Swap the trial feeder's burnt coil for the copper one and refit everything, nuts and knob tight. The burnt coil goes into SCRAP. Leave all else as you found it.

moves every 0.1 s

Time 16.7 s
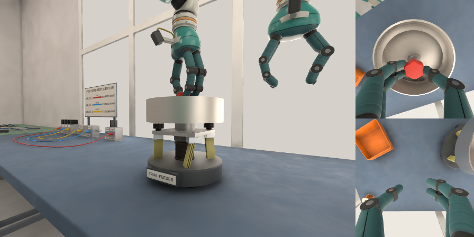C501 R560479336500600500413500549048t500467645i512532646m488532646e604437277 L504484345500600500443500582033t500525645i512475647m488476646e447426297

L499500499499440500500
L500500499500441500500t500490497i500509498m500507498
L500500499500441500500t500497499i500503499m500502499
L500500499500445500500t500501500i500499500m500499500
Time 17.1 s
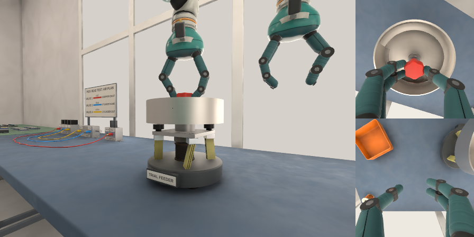C501 R560480336500600499413500549048t500467645i512532646m488532646e604437277 L503485345500600500400500509033t500525645i512475647m488476646e450422294

L500500499500464500500t500502500i500498500m500498500
Lt500503500i500497500m500497500
Lt500504500i500496500m500496500
Lt500505500i500496500m500496500
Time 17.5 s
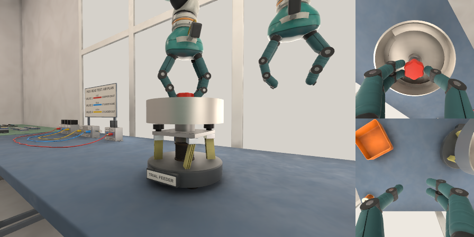C501 R560480336500600499413500549048t500467645i512532646m488532646e604437277 L503485345500600500403500477040t500529645i512472647m488473646e451420293

L500500500500504500500t500503500
L500500500500524500500m500498500
L500500501500546500500
L500500501500558500500e495508506
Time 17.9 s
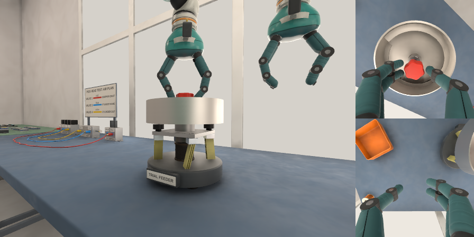C501 R560480336500600500413500549048t500467645i512532646m488532646e604437277 L503485345500600500401500512045t500532645i512469647m488470646e449422294

L500500501500560500500
L500499501500560500500
L500499501500560500500
L501500500500560500500
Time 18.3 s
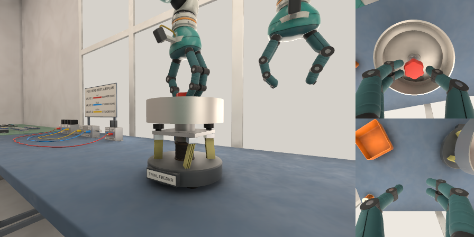C501 R560479336500600500413500549048t500467645i512532646m488532646e604437277 L503484345500600500446500584045t500532645i512469647m488470646e447426297

L501501500500560500500
L501500500500559500500e497507504
L501500500500560500500
L501500500500560500500
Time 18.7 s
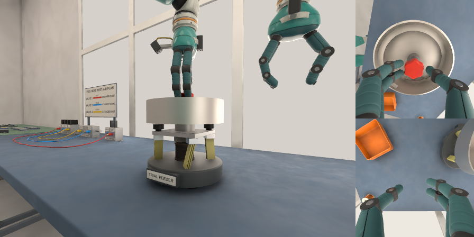C501 R560480336500600500413500549048t500467645i512532646m488532646e604437277 L504485345500600500531500595045t500532645i512469647m488470646e446430299

L500501500500560500500
L500500500500560499500
L500500499500559499500
L500500499500560500500e498505502
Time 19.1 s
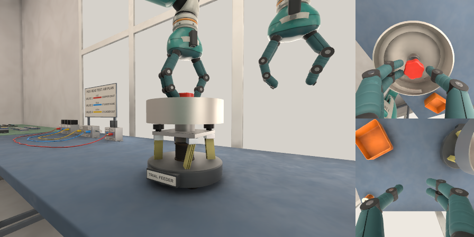C501 R560480336500600499413500549048t500467645i512532646m488532646e604437277 L504485345500600499593500537045t500532645i512469647m488470646e444434301

L500500499501560500500
L501500499501560500500
L500500499500560500500
L500500499500560500500
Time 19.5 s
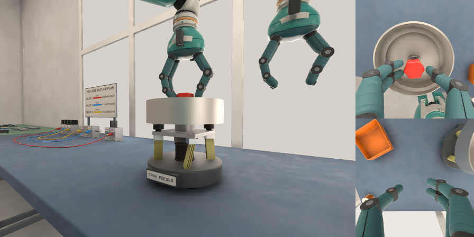C501 R560480336500600500413500549048t500467645i512532646m488532646e604437277 L504485345500600500587500451045t500532645i512469647m488470646e444437303

L499501500500560500500
L499500500500560500500
L499500500500560500500t500496500i500505500m500504500e498504501
L500500500500560500500t500493500i500507500m500507500
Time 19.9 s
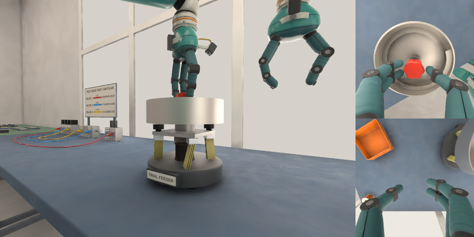C501 R560480336500600499413500549048t500467645i512532646m488532646e604437277 L504485345500600500518500402045t500531645i512470647m488470646e443440304

L499500500500560500500t500496500i500503500m500503500
L499500500500560500500t500498500i500503500m500502500
L499500500500555500500
L500500500500533499500t500495499i500505499m500504500
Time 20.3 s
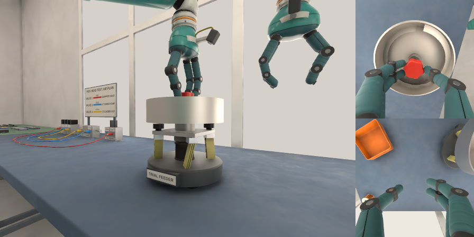C501 R560479336500600500413500549048t500467645i512532646m488532646e604437277 L503484345500600500437500422037t500527645i512473647m488474646e443442305

L500500500500506500500t500490497i500509497m500508498
L500500500500475500500t500486496i500511497m500510498
L501500500500453500500e500493497
L501500500500443500500m500510498
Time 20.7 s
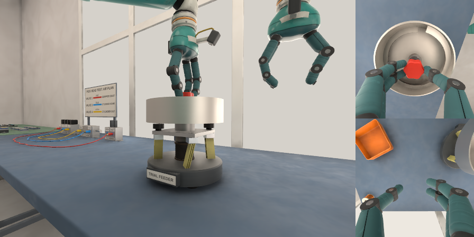C501 R560479336500600499413500549048t500467645i512532646m488532646e604437277 L504484345500600500459500409033t500526645i512475646m488475646e442441305

L501500500500440500500
L501500500500440500500
L501500500499441500500e502491496
L501500500499441500500
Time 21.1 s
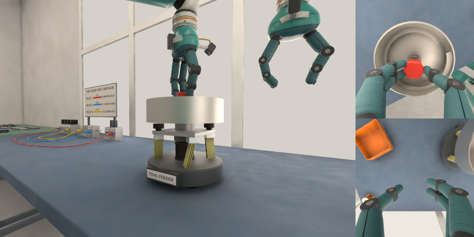C501 R560479336500600499413500549048t500467645i512532646m488532646e604437277 L504484345500600500534500406033t500526645i512475646m488475646e443438304

L501500500500440500500
L500500501500440500500
L500500501500440500500
L500500501500440500500
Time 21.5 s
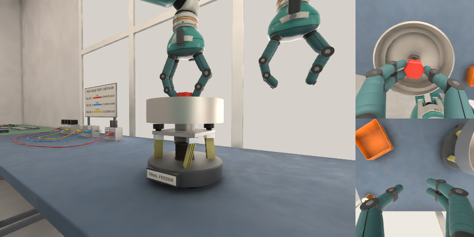C501 R560480336500600499413500549048t500467645i512532646m488532646e604437277 L504484345500600500597500476033t500525645i512475646m488475646e444436302

L500500501500440500500e503490495
L500500501500441500500
L500500501500440500500
L500500501500440500500
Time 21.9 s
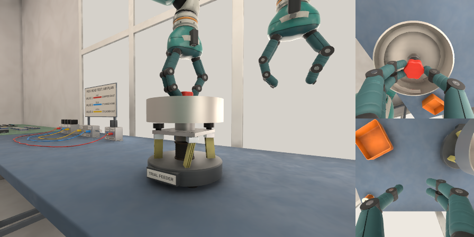C501 R560479336500600499413500549048t500467645i512532646m488532646e604437277 L504484345500600500580500560033t500525645i512475646m488475646e445432301

L499500501500440500500
L499500500500441500500e503490495
L499500500500441500500
L500500500500440500500
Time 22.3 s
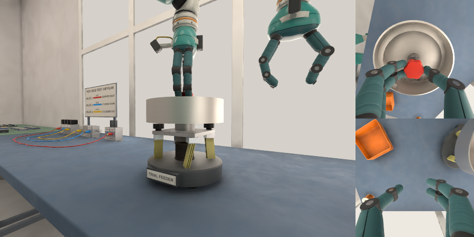C501 R560479336500600500413500549048t500467645i512532646m488532646e604437277 L504484345500600500506500600033t500525645i512475646m488475647e446428298

L499500500500440500500
L499500500500441500500e505489493
L500500499500441500500
L500500499500440500500
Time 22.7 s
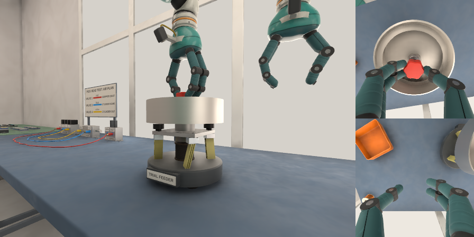C501 R560479336500600500413500549048t500467645i512532646m488532646e604437277 L503484345500600500427500568033t500525645i512475646m488475647e448424296

L500500499500440500500t500491498i500507499m500508498
L500500499500441500500t500497499i500502499m500503499
L500500499500445500500t500501500i500499500m500499500
L500500499500465500500t500502500i500498500m500498500
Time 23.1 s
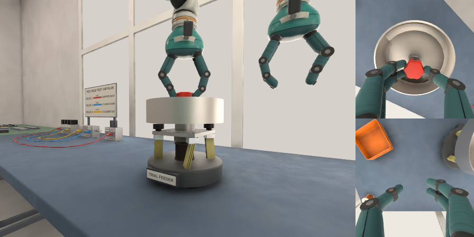C501 R560480336500600499413500549048t500467645i512532646m488532646e604437277 L503484345500600500401500489035t500527645i512475646m488474647e450421293

L500500500500487500500t500503500i500496500m500497500
Lt500504500i500495500m500496500
Li500496500
L500500500500504500500m500497500
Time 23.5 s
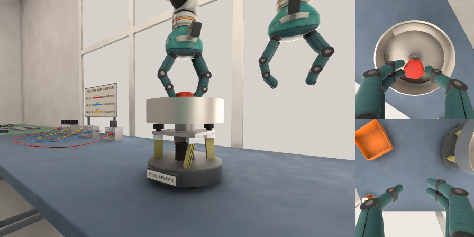C501 R560480336500600499413500549048t500467645i512532646m488532646e604437277 L503484345500600500403500477042t500530645i512471646m488471647e451421293

L500500500500524500500
L500500500500546500500t500501500i500499500e495505504
L500500501500558500500
L500500501500560500500
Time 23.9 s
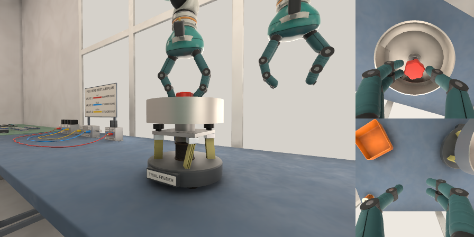C501 R560480336500600500413500549048t500467645i512532646m488532646e604437277 L504484345500600500406500533045t500531645i512469646m488469647e449423295

L500500501500560500500
L500500501500559500500
L501500500500559500500
L501500500500560500500
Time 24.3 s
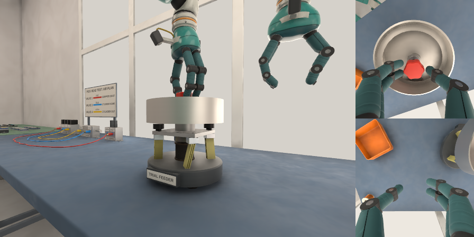C501 R560480336500600500413500549048t500467645i512532646m488532646e604437277 L504484345500600500465500594045t500532645i512469646m488469647e447427298

L501500500500560500500e498507504
L501500500500560500500
L501500500500560500500
L500500500500560500500
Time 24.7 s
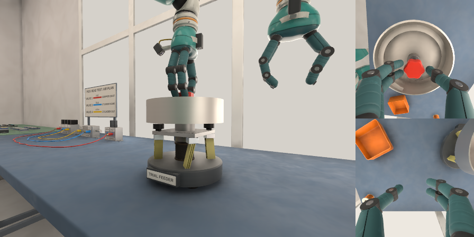C501 R560479336500600500413500549048t500467645i512532646m488532646e604437277 L504484345500600500541500591045t500532645i512469646m488469647e446431300

L500500499500560500500
L500500499500560499500
L500500499500560500500e498506503
L500500500501560500500
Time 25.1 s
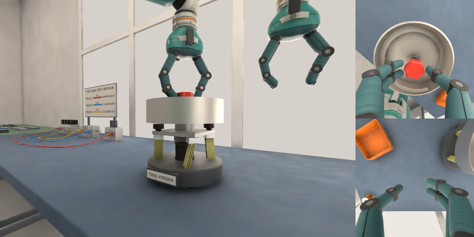C501 R560479336500600500413500549048t500467645i512532646m488532646e604437277 L504484345500600500599500515045t500532645i512469646m488469647e444434302

L501500499500560500500
L500501499500560500500
L500500499500560500500
L499500500500560500500e497505501
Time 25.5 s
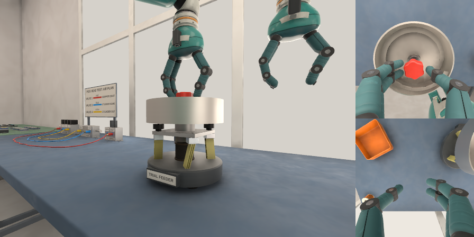C501 R560480336500600500413500549048t500467645i512532646m488532646e604437277 L504484345499600500581500442045t500532645i512469646m488469647e444438303

L499500500500560500500
L499500500500560500500t500496500i500504500m500504500
L499500500500560500500t500493500i500507500m500507500
L500500500500560499500t500496500i500503500m500503500
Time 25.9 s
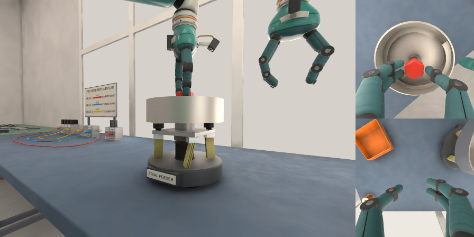C501 R560479336500600500413500549048t500467645i512532646m488532646e604437277 L504484345499600500495500400040t500529645i512472646m488472647e443440304

L500500500500560499500t500498500i500502500m500503500e499504502
L499500500501555500500i500505500
L499500500501533500500i500505500m500501500
L500501500500506500500i500501500
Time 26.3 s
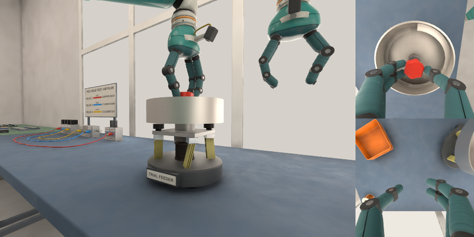C501 R560479336500600500413500549048t500467645i512532646m488532646e604437277 L504484345500600501432501427036t500527645i512474647m488474647e442442305

L500500500499475500500t500495499i500503499m500504499
L500500499499453500500t500490497i500507498m500508498
L501500500500443500500t500489497i500508498m500509498
L501500500500441501500i500508498e502491496
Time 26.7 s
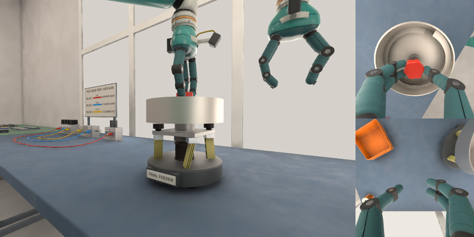C501 R560479336500600499413500549048t500467645i512532646m488532646e604437277 L504484345500600500479500402033t500525645i512475646m488475646e442441305

L500500500500440500500t500492498m500507498
L500500500500440500500
L500500500499440500500
L501500500499441500500t500491498
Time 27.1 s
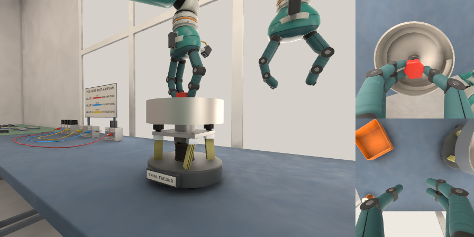C501 R560480336500600499413500549048t500467645i512532646m488532646e604437277 L504485345500600500563500422033t500525645i512476646m488476646e443438303

L501499500500441500500t500490497i500509498m500508498e503491496
L500500500500440500500t500491498i500507499m500506499
L500500501500440500500t500492498i500507498
L500499501500441500500t500491497m500507498
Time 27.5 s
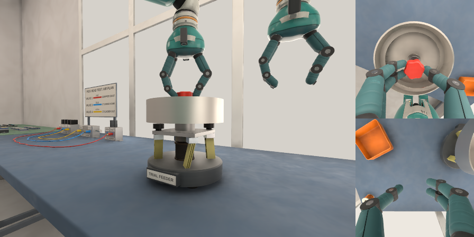C501 R560479336500600499413500549048t500467645i512532646m488532646e604437277 L504484345500600500600500499033t500525645i512476647m488476646e444435302

L500500500500441500500e503491496
L500500501500440500500m500507498
L500499501500440500500t500492498
L500499500500440500500
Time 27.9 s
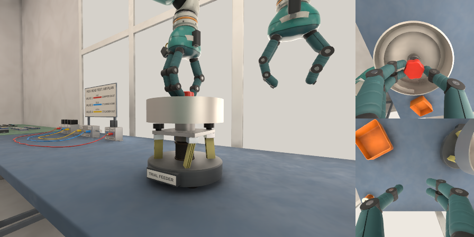C501 R560479336500600499413500549048t500467645i512532646m488532646e604437277 L504484345500600500565500576033t500525645i512476646m488476646e445432300

L499500500500440500500e503490495
L499500500500441500500
L500500500500441500500
L500500500500440500500
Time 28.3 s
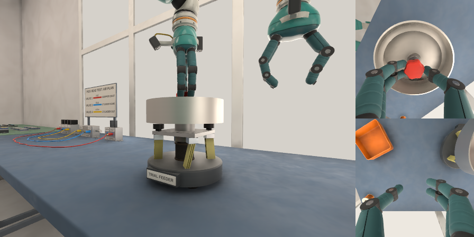C501 R560479336500600500413500549048t500467645i512532646m488532646e604437277 L504484345500600500484500599033t500525645i512476646m488476646e446428298

L499499500500440500500e505489493
L499500500500440500500
L500500500500441500500
L500500499500441499500t500493498i500505499m500505499
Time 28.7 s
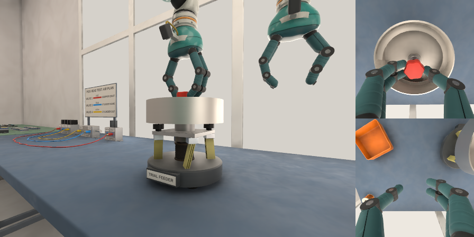C501 R560480336500600500413500549048t500467645i512532646m488532646e604437277 L503484345500600500413500550033t500525645i512476646m488476646e448424295

L500500499500441499500t500498500i500502500m500502500
L500500499500445500500t500501500i500499500m500499500e508490492
L500500500500465500500t500502500i500498500m500498500
L500500500500486500500t500503500i500496500m500497500
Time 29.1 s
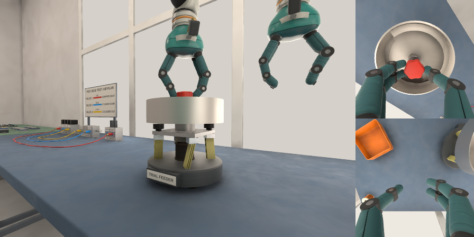C501 R560480336500600499413500549048t500467645i512532646m488532646e604437277 L503484345500600501402500480036t500527645i512474647m488474647e451420293

Lt500504500i500495500m500496500
hold
L500500500500503500500m500497500
L500500500500523500500t500502500
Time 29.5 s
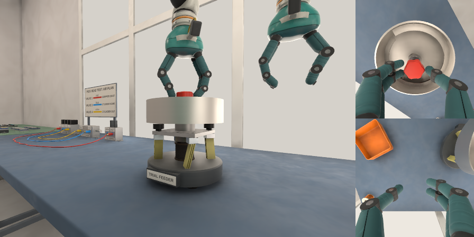C501 R560480336500600499413500549048t500467645i512532646m488532646e604437277 L503484345500600501402500478043t500531645i512470647m488471647e451420293

L500500501500545500500
L500500501500557500500m500499500
L500500501500560500500
L500500500500560500500
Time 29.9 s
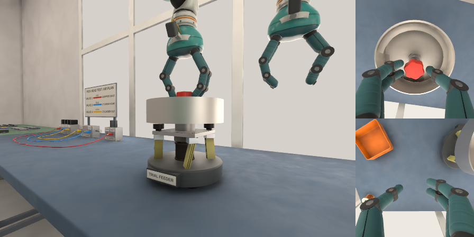C501 R560480336500600500413500549048t500467645i512532646m488532646e604437277 L503484345500600500414500552045t500532645i512470647m488470647e448424296

L500500500500559500500e497507505
L501500500500560500500
L501500501500560500500
L500500501500559500500
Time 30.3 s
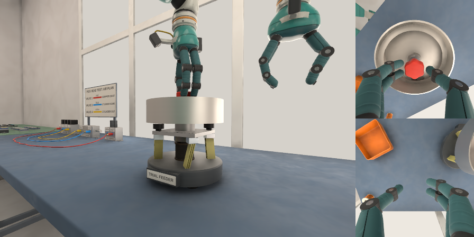C501 R560479336500600500413500549048t500467645i512532646m488532646e604437277 L504484345500600499486501599045t500532645i512470647m488469647e446428298

L500500500501559500500
L501500500501560500500
L501500500500560500500
L501501499500560500500e499506503
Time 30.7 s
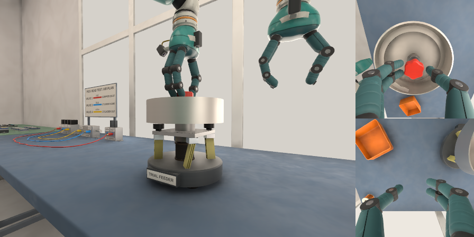C501 R560479336500600500413500549048t500467645i512532646m488532646e604437277 L504484345500600500567500574045t500532645i512470647m488469647e445432301

L500500499500560500500
L500499499500560500500
L500500500500559500500
L500500500500559500500
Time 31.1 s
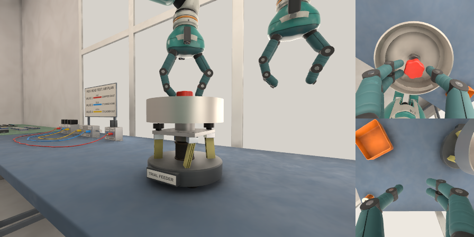C501 R560479336500600500413500549048t500467645i512532646m488532646e604437277 L504483345500600500600500496045t500532645i512470647m488469647e444435302

L500501499500560500500
L499500499501560499500
L499500499500560499500e496505502
L499500500500560500500
